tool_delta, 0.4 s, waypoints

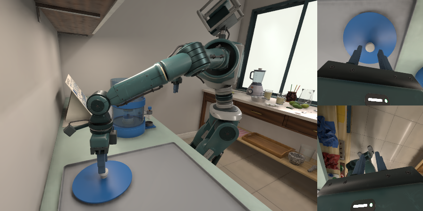R 165 255 1330, 0 100 0, 58 0 81, 29. L -163 335 427, -1 100 1, -21 -1 98, 46. Base. Camera 407, 2 28 96, 100 -6 0

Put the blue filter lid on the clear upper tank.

R500500500 L499500538501500500500 B500500500
